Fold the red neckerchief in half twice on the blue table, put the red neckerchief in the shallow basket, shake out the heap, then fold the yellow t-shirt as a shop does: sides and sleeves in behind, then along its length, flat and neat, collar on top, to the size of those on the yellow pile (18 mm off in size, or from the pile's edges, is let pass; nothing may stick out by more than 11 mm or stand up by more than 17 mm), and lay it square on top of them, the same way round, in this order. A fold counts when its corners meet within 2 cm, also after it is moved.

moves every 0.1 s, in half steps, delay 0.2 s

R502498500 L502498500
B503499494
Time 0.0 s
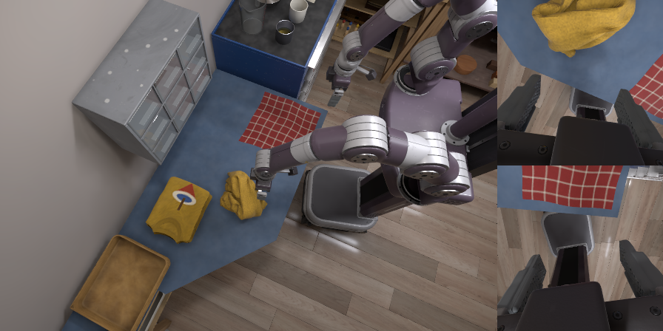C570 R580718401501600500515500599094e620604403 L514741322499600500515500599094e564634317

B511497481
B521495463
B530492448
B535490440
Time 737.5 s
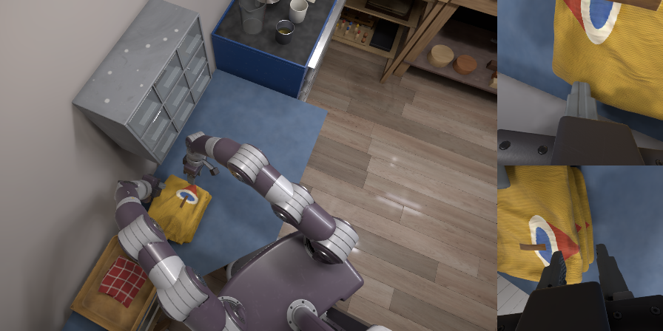C570 R446770334480594473539533586040e502673317 L414772330519592535461540417000e437674270

L504516498
L502516497
L501516498
L501514498
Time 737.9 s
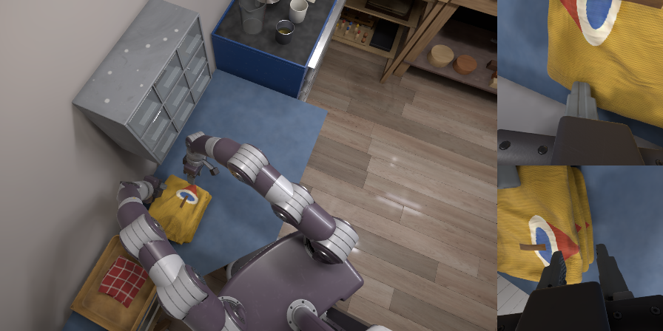C570 R446770334480594473539533586040e502673317 L415776330519592535461540417000e437677271

L503512500
L503512500
L503508500
L501504498
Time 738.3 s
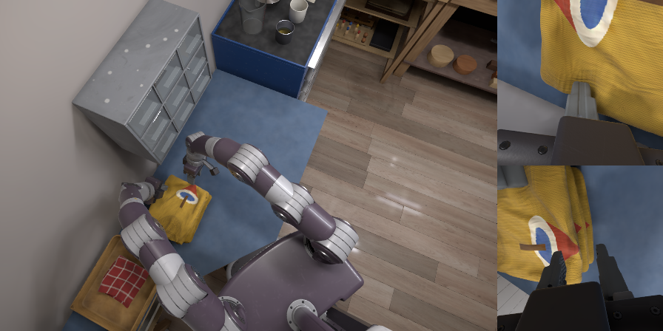C570 R446770334480594473539533586040e502673317 L415780330519592535461540417000e436679271

hold
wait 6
L503502500
L503506500
hold
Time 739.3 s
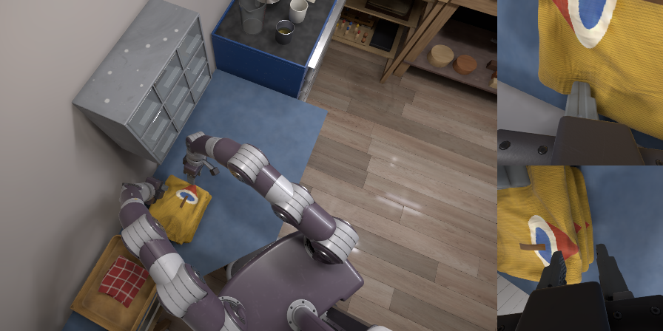C570 R446770334480594473539533586040e502673317 L414780330519591535461540417000e436680271

hold
hold
L501502498
L501496498
L501488498
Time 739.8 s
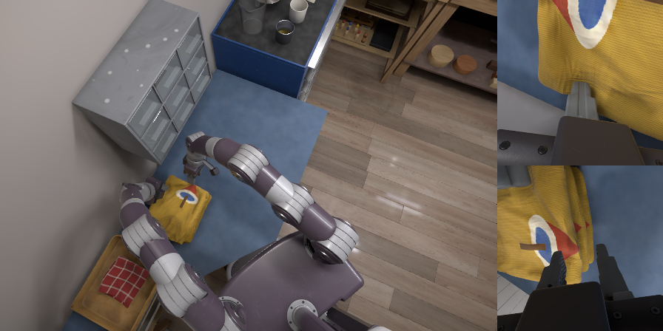C570 R446770334480594473539533586040e502673317 L414780330519591535461540417000e436680271

L502480497
L501472496
L501468488
L499466480
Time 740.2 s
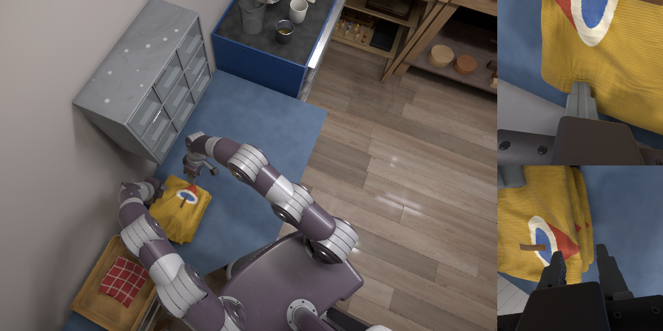C570 R446770334480594473539533586040e502673317 L414776330519592535461540417000e437677270

L499468470
L496470463
L496474463
L497478469
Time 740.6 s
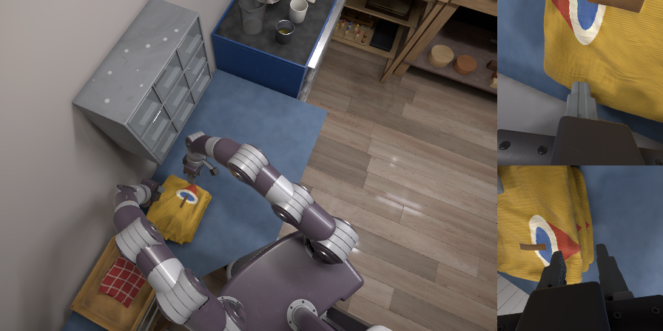C570 R446770334480594473539533586040e502673317 L413770323519591536461540417000e437670266

L501488481
L503496492
hold
hold
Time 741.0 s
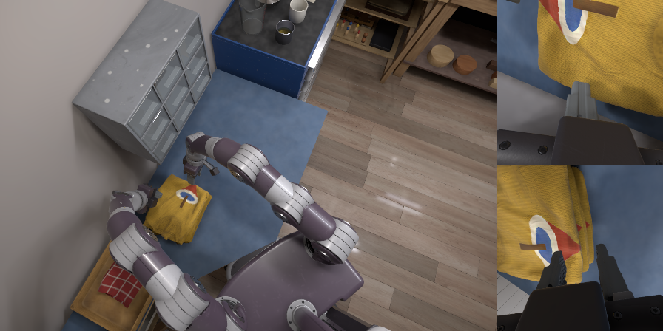C570 R446770334480594473539533586040e502673317 L413768320519592535461540417000e437666264

R512494496500496503503 L497510508
R524490497500494503508 L492524514
R531486497502492501500 L491530516
R537484496502492501505 L494530513
R542482495500490503500 L497526508
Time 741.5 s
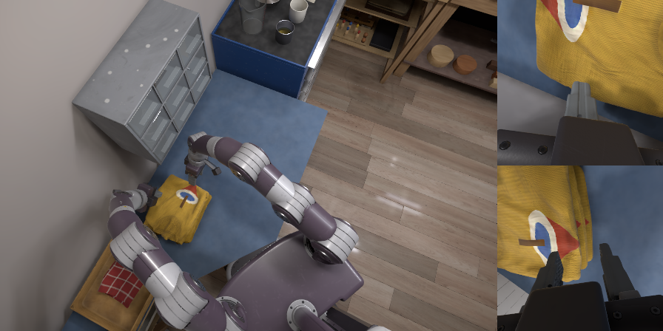C570 R450768334480594473535533588048e504669317 L411772323520592535461540417000e435671266

R545482495500490503505 L500520503
R546480493500488503500 L503518500
R548480494500488503506 L504518498
R549480496499488502500 L503514500
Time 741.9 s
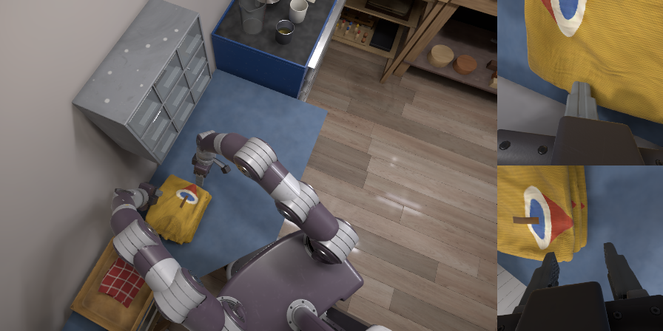C570 R459765333479594472527533591058e509662317 L411778324520592535461540417000e434676267

R551480494499488502506 L503512500
R548480494502488501500 L503508500
R548482494502488501504 L501504498
R545482495500490503500 L501502498
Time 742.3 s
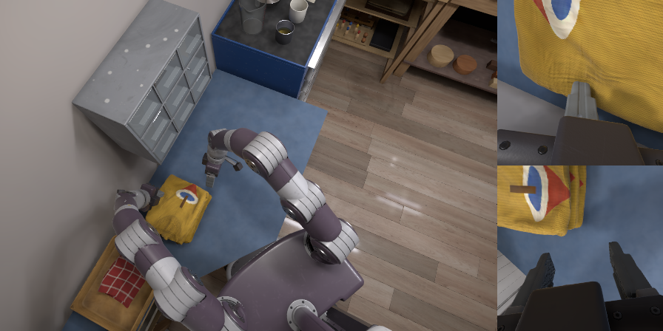C570 R469761333480594471518533593070e514655317 L411781324519592535461540417000e434678268

R542484495500490503504
R537484496500490500500
R532486496500492500500 L501500498
R527490497500494500500 L501488498
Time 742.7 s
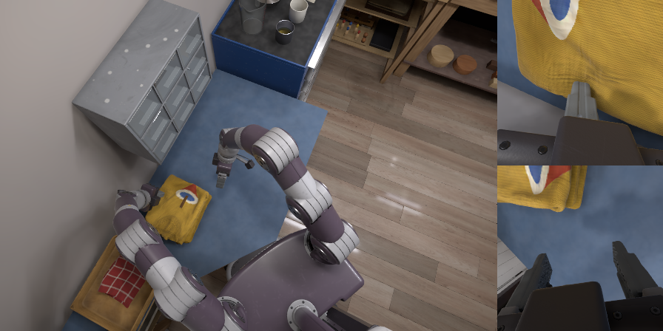C570 R478757332480593470510532594078e520650317 L411781324519592535461540417000e433679268

R519492497500494500500 L503474500
R512494496 L503466500
R507496497500500500503 L503464502
L513472516
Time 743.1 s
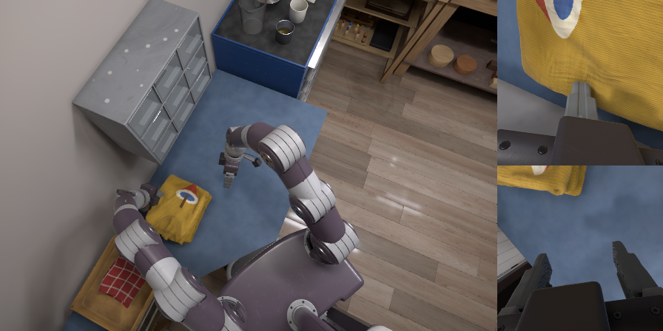C570 R482756332481593469507532594078e522647317 L411777324519592535461540417000e434675267

L524482532
L532490545
L536496550
L532506537
